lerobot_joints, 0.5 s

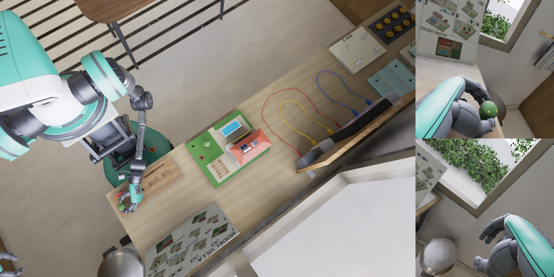R joints 51 110 -35 123 88 -51 28, 436 -401 360, 19 -1 -98, 98 0 19, 32, tips 15 23 124, 23 70 125, 7 71 125, -10 40 66, -22 39 59. L joints 2 12 -33 105 33 -33 46, 425 -90 57, 1 -87 -50, -100 -2 1, 29, tips 15 -24 124, 24 -67 125, 7 -68 125, -10 -40 62, -21 -40 56. Torso joints 320. Base. Camera 639 253 1261, -21 15 -97, 58 82 1
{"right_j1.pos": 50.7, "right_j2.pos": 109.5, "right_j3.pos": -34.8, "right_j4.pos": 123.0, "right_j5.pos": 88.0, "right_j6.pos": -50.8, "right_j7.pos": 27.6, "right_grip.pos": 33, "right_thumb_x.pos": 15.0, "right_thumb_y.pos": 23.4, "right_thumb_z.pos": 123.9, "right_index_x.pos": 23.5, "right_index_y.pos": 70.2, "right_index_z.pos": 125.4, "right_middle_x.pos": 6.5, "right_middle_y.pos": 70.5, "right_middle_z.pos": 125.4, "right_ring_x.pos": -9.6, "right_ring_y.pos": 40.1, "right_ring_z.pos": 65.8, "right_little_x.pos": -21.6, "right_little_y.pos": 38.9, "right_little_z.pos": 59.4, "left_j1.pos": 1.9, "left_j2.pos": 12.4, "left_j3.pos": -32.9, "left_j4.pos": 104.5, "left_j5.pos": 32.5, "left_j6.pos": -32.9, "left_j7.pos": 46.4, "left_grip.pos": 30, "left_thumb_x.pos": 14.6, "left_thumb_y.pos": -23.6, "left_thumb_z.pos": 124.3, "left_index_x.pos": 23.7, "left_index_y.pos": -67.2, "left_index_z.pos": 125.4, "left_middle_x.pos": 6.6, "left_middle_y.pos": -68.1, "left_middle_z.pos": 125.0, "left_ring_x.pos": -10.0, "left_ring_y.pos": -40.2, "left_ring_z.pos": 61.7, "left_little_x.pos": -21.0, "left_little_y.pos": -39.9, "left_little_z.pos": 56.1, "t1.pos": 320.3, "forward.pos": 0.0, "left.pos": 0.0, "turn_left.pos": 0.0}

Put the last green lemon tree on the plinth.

{"right_j1.pos": 50.7, "right_j2.pos": 109.5, "right_j3.pos": -34.8, "right_j4.pos": 123.0, "right_j5.pos": 88.0, "right_j6.pos": -50.8, "right_j7.pos": 27.6, "right_grip.pos": 33, "right_thumb_x.pos": 15.0, "right_thumb_y.pos": 23.5, "right_thumb_z.pos": 123.9, "right_index_x.pos": 23.4, "right_index_y.pos": 70.1, "right_index_z.pos": 125.5, "right_middle_x.pos": 6.5, "right_middle_y.pos": 70.5, "right_middle_z.pos": 125.4, "right_ring_x.pos": -9.6, "right_ring_y.pos": 40.0, "right_ring_z.pos": 65.8, "right_little_x.pos": -21.5, "right_little_y.pos": 38.9, "right_little_z.pos": 59.5, "left_j1.pos": 1.6, "left_j2.pos": 13.5, "left_j3.pos": -31.5, "left_j4.pos": 108.3, "left_j5.pos": 32.5, "left_j6.pos": -36.1, "left_j7.pos": 47.7, "left_grip.pos": 15, "left_thumb_x.pos": 16.1, "left_thumb_y.pos": -39.0, "left_thumb_z.pos": 120.3, "left_index_x.pos": 22.6, "left_index_y.pos": -58.7, "left_index_z.pos": 123.5, "left_middle_x.pos": 6.4, "left_middle_y.pos": -60.5, "left_middle_z.pos": 122.3, "left_ring_x.pos": -9.9, "left_ring_y.pos": -41.2, "left_ring_z.pos": 57.5, "left_little_x.pos": -21.2, "left_little_y.pos": -40.4, "left_little_z.pos": 52.6, "t1.pos": 320.3, "forward.pos": 0.1, "left.pos": -0.1, "turn_left.pos": 0.0}
